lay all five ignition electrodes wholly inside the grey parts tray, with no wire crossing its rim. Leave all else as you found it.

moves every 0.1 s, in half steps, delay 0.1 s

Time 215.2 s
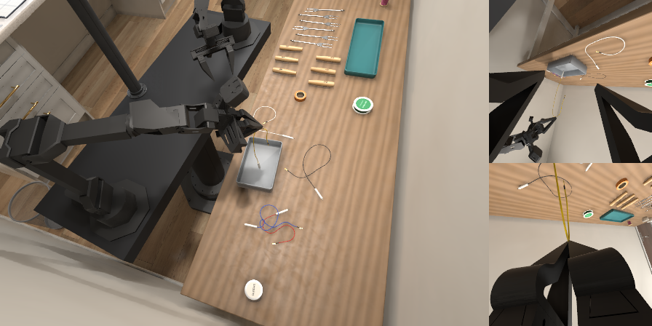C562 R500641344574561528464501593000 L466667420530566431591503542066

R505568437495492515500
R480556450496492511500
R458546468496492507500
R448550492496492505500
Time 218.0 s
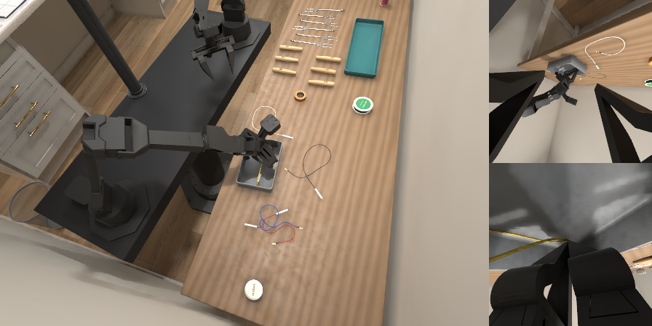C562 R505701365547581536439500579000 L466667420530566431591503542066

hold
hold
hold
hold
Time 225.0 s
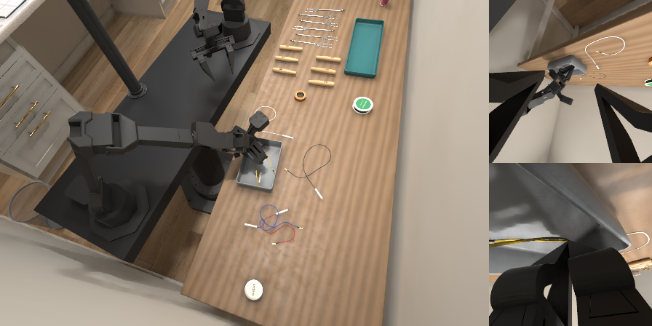C562 R497701367547581536438501578016 L466667420530565431591503542066

hold
hold
hold
hold
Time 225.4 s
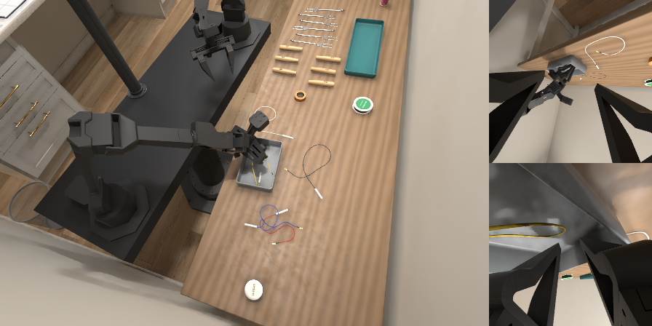C562 R497701367547581536438501578026 L466667420530565431591503542066

hold
hold
hold
hold
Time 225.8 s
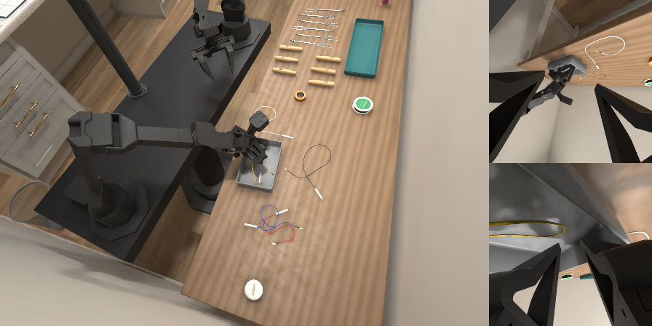C562 R497701367547581536438501578026 L466667420530565431591503542066

hold
hold
hold
hold
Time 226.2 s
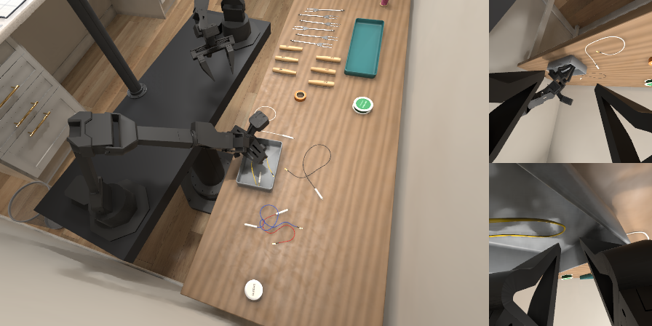C562 R497701367547581536438501578026 L466667420530565431591503542066

hold
hold
hold
hold
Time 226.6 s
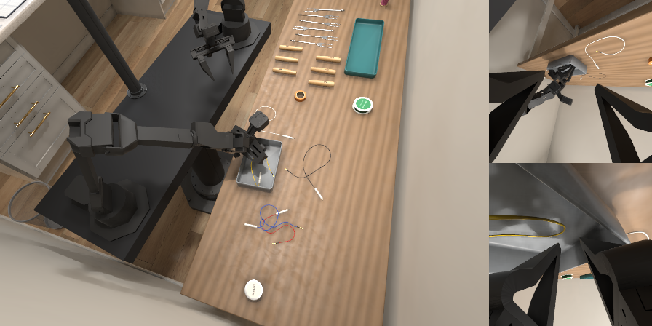C562 R497701367547581536438501578026 L466667420530565431591503542066

hold
hold
hold
hold
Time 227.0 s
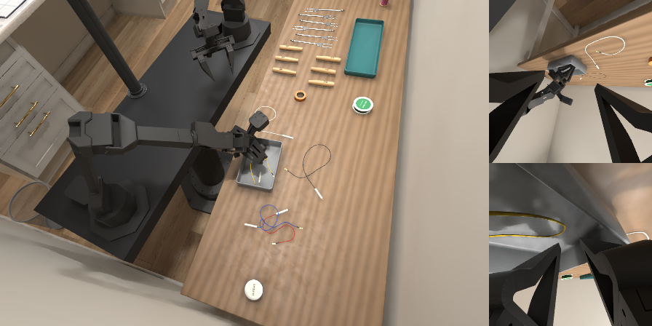C562 R497701367547581536438501578026 L466667420530565431591503542066

hold
hold
hold
hold
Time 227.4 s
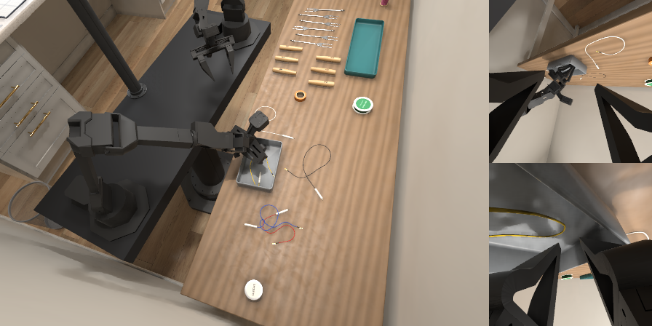C562 R497701367547581536438501578026 L466667420530565431591503542066

hold
hold
hold
hold
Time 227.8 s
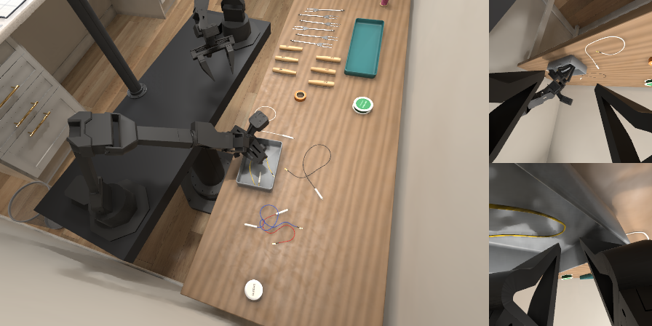C562 R497701367547581536438501578026 L466667420530565431591503542066

hold
hold
hold
hold
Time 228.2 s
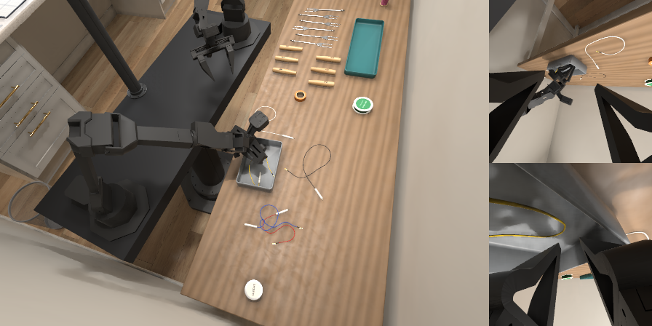C562 R497701367547581536438501578026 L466667420530565431591503542066

hold
hold
hold
hold
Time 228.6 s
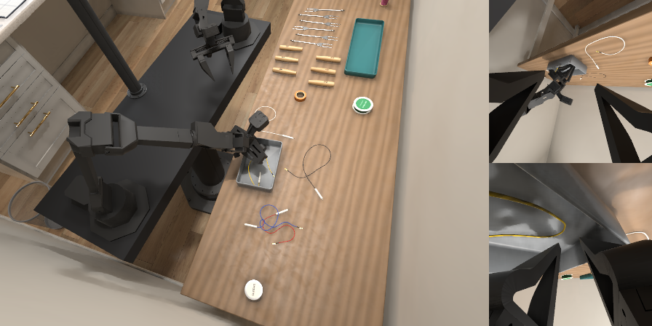C562 R497700367547581536438501578026 L466667420530565431591503542066

hold
hold
hold
hold
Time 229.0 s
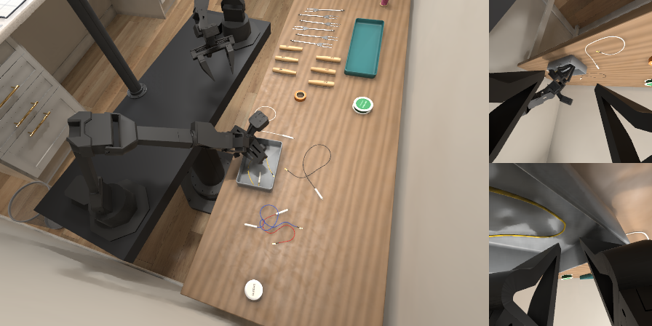C562 R497700367547581536438501578026 L466667420530565431591503542066

hold
hold
hold
hold
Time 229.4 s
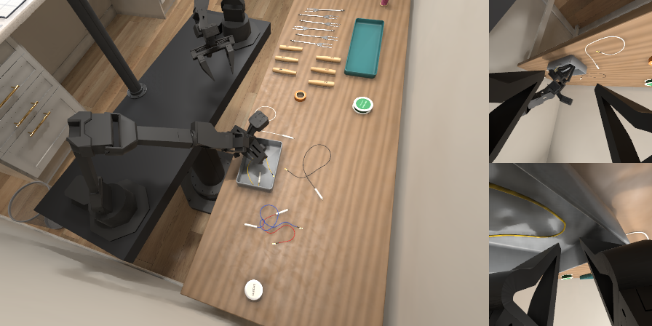C562 R497700367547581536438501578026 L466667420530565431591503542066

hold
hold
hold
hold
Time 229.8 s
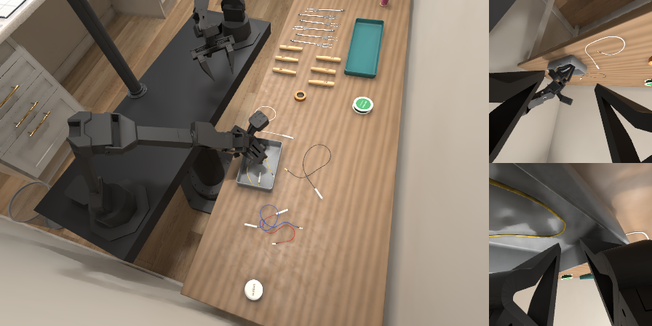C562 R497700367547581536438501578026 L466667420530565431591503542066

hold
hold
hold
hold
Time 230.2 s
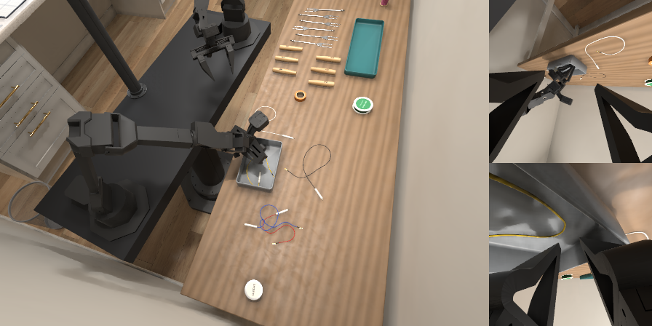C562 R497700367547581536438501578026 L466667420530565431591503542066

hold
hold
hold
hold
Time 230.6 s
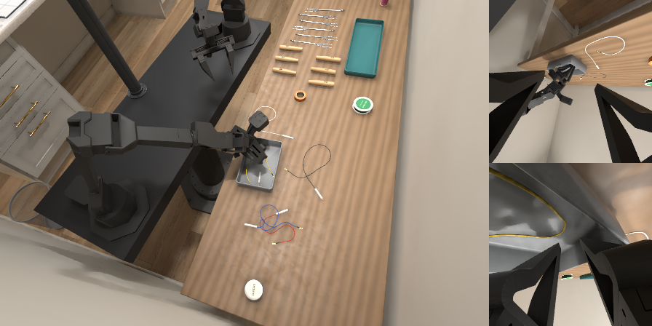C562 R497700367547581536438501578026 L466667420530565431591503542066

hold
hold
hold
hold
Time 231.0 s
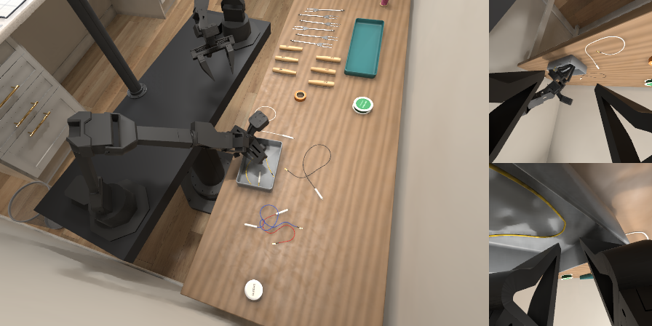C562 R497700367547581536438501578026 L466667420530565431591503542066

hold
hold
hold
hold
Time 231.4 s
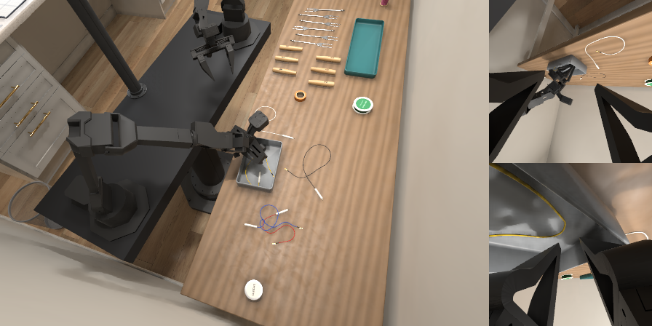C562 R497700367547581536438501578026 L466667420530565431591503542066

hold
hold
hold
hold
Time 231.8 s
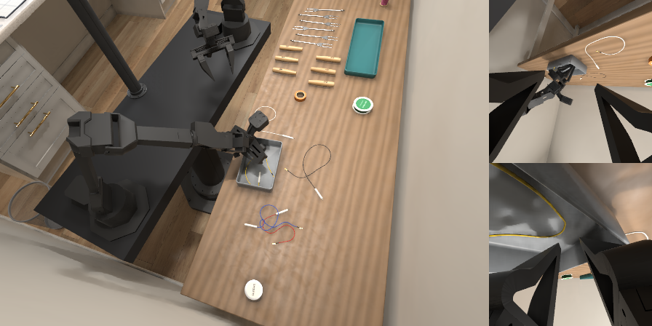C562 R497700367547581536438501578026 L466667420530565431591503542066

hold
hold
hold
hold
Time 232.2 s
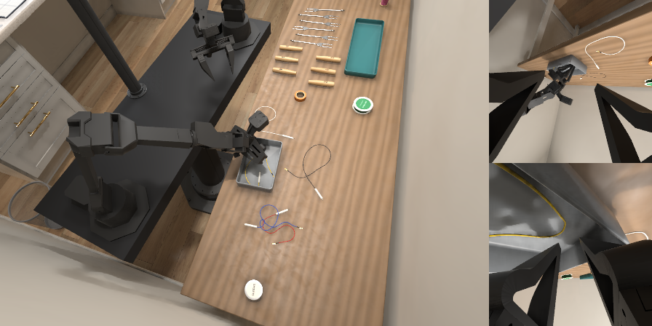C562 R497700367547581536438501578026 L466667420530565431591503542066

hold
hold
hold
hold
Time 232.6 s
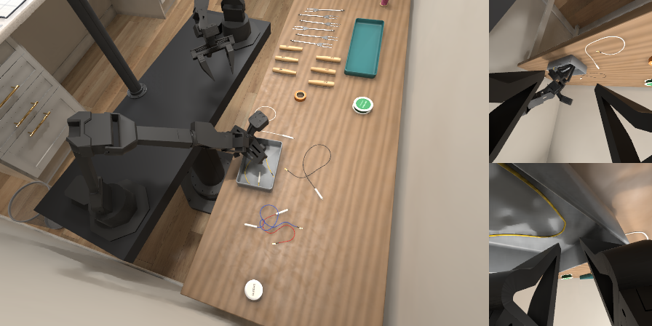C562 R497700367547581536438501578026 L466667420530565431591503542066

hold
hold
hold
hold
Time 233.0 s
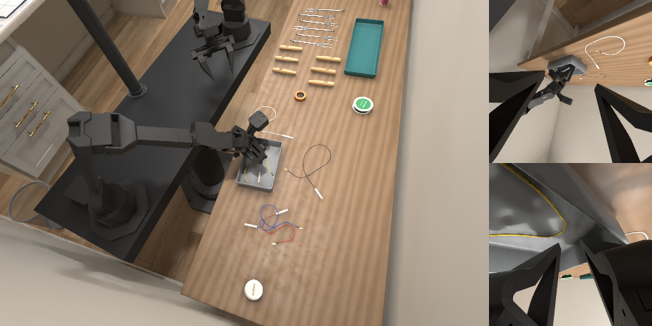C562 R497700367547581536438501578026 L466667420530565431591503542066

hold
hold
hold
R508448500
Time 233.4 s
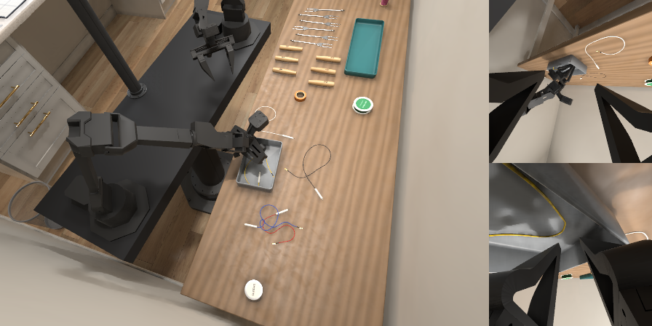C562 R497700367547581536438501578026 L466667420530565431591503542066

R510436495
R511412491503502490500
R515386486
R521370481504508489500
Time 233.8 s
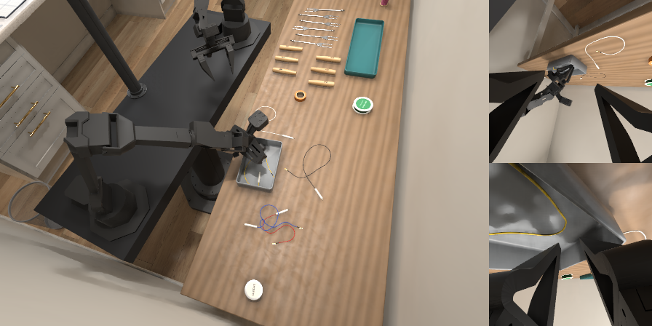C562 R496697366546581536438500578026 L466667420530565431591503542066

R527372473502514492500
R543406457497528501500
R560444441493542508500
R581470429488560511500
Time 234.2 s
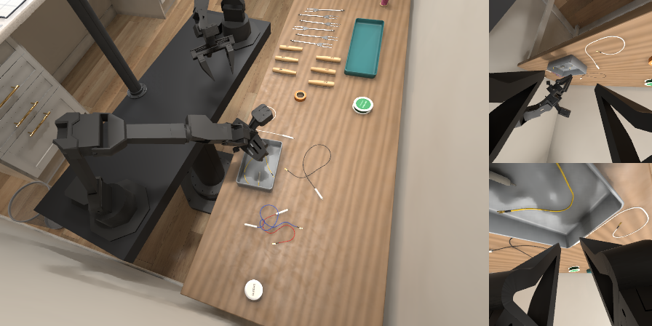C562 R501686361547583529449499586026 L466667420530565430591503542066

R594494421484576510500
R602504417480588502500
R607500414480596491500
R607498414477596478500
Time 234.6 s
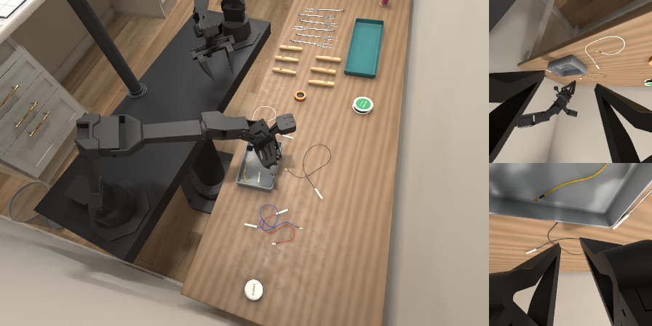C562 R514688348549587500493504600026 L466667420530565430591503542066

R606496416479596468500
R603498419480594456500
R595502425481588448500
R584506434482576444500
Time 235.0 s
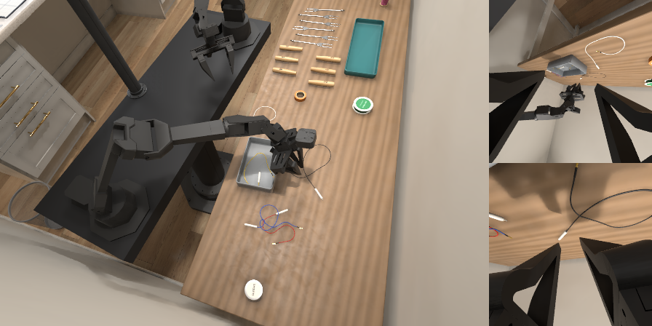C562 R530690335554576463547510588026 L466667420530565430591503542066

R570508444485562447500
R552502462489544457500
R537494476491528468500
hold
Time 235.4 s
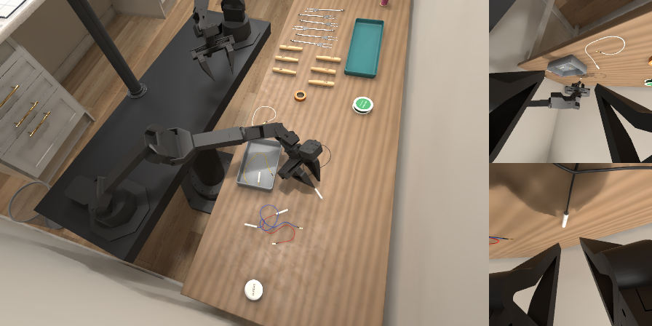C562 R538695327555560442572501570026 L466667420530565430591503542066

R516480497
hold
R508476502500502494500
hold
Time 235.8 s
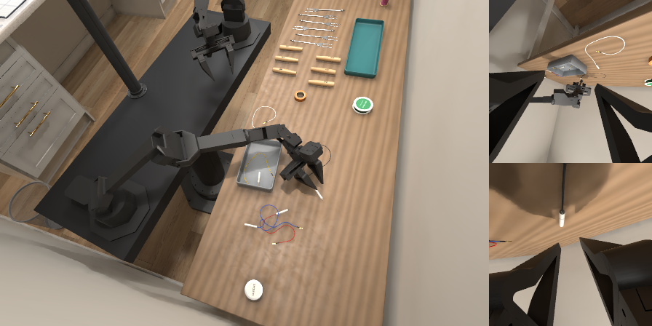C562 R539695326555558440573500568026 L466667420530565430591503542066

hold
R512490487
R517506474
R522518465499498496500
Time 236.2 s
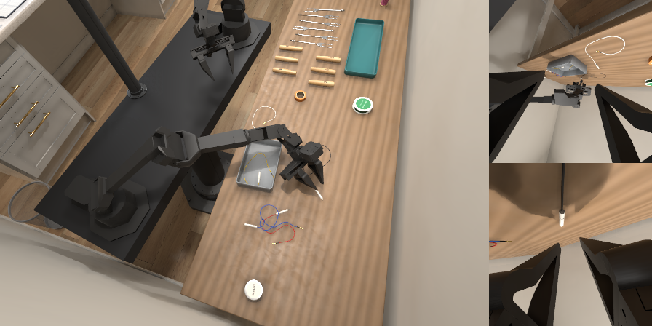C562 R539696326555558440574500568026 L466667420530565430591503542066

R520522464
R517518474
R512514483
R507512492
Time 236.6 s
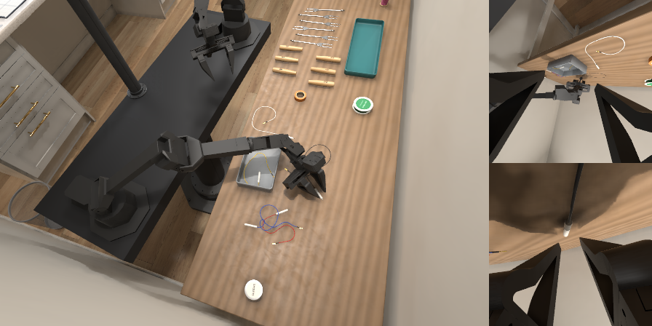C562 R541702321556558440573500568026 L466667420530565430591503542066

R506508495
R503502497
R503498497
hold
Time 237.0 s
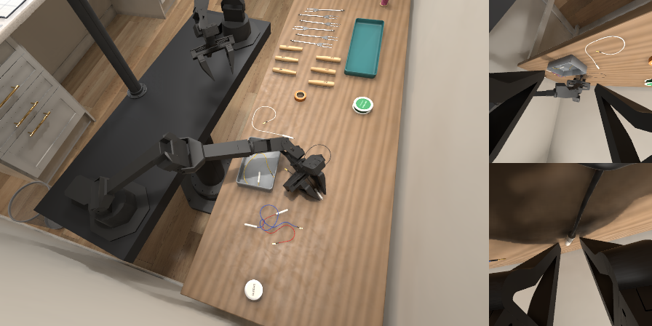C562 R542704321556557440573500568026 L466667420530565430591503542066

R501494496
hold
hold
R501494496502500501474
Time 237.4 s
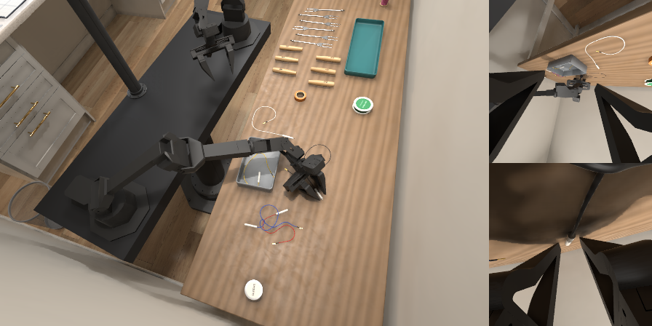C562 R542704321556556440573500568026 L466667420530565430591503542066

hold
hold
hold
hold
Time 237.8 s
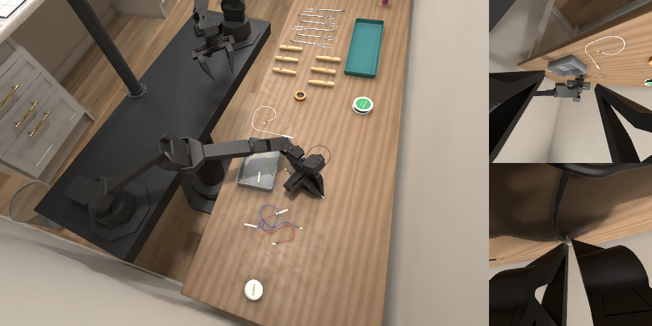C562 R542704321557557440573500569006 L466667420530565430591503542066

hold
R503452497504502493500
R505412497506502487500
R503374497507500483500
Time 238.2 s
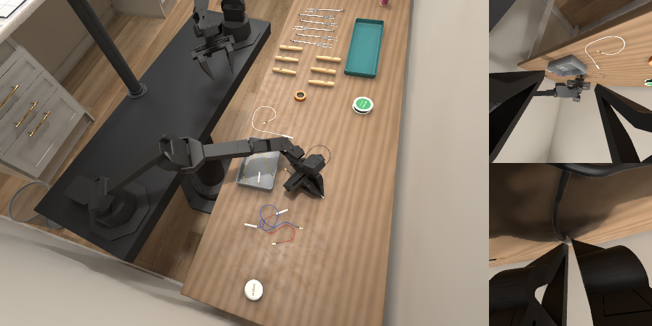C562 R542704321556557440573500569006 L466667420530565430591503542066

R504334495508498482500
R504290493509494478500
R504268493512490476500
R498260493515484480500
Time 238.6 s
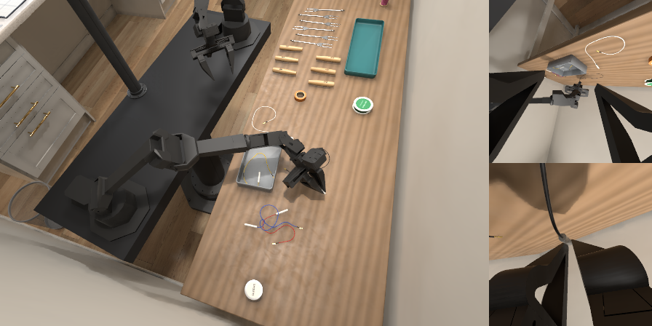C562 R542687321560557444571495570006 L466667420530565430591503542066

R493256496516478482500
R493256496516474482500
R495252496515470478500
R492254498512468474500
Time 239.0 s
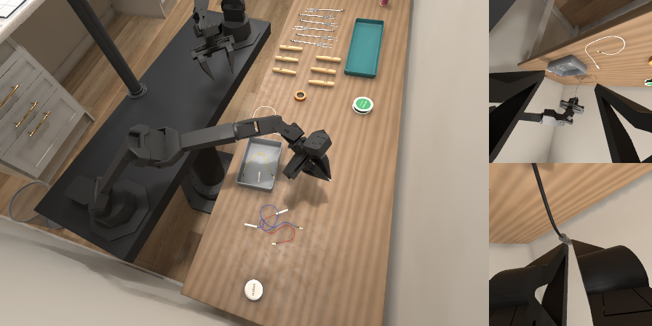C562 R541662321567560456561489579006 L466667420530565430591503542066

R484256499510464474500
R470258507506462473500
R458260514505458470500
R445260522501456469500
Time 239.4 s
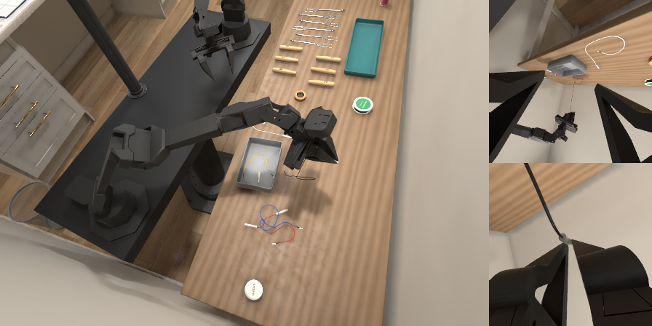C562 R540638322577557473543484589006 L466667420530565430591503542066

R432260529498454466500
R418258535495452463500
R405258541493452462500
R394260544490452459500
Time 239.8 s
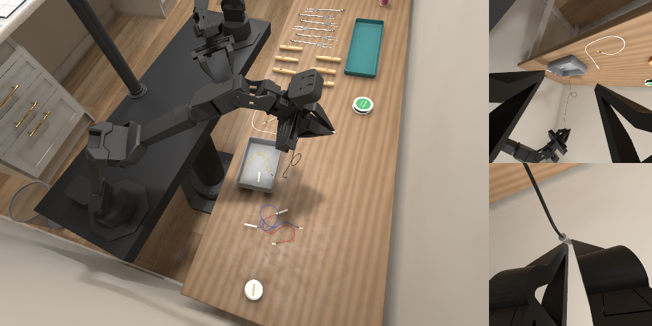C562 R533612328588548493516484597006 L466667420530565430591503542066

R385270546488452458500
R381292546487452460500
R380318548486454464500
R384356549488458471500
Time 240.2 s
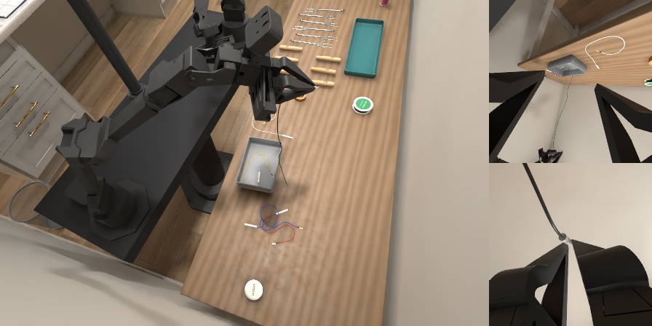C562 R520588336593535514488492599006 L466667420530565430591503542066

R390390551490464478500
R400424546492470485500
R409446543493474489500
R420458534494480492500
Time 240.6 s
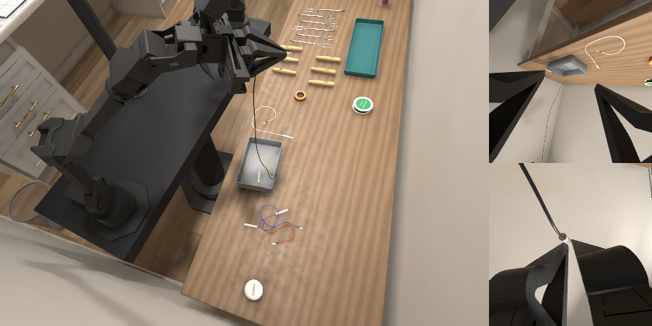C562 R508579343591531529470499595006 L466667420530565430591503542066

R431462526496486492500
R442462517500490492500
R452462514
hold
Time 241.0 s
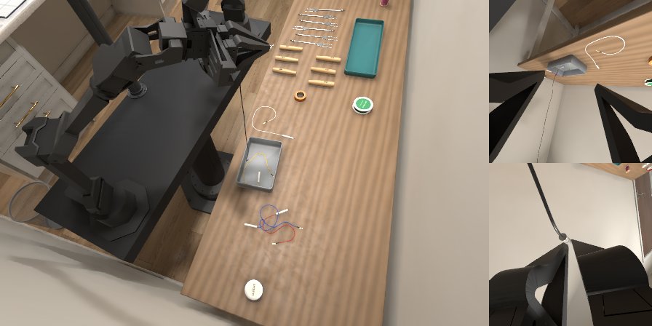C562 R503579347589532534464501593006 L466667420530565430591503542066

R465460504
hold
hold
hold
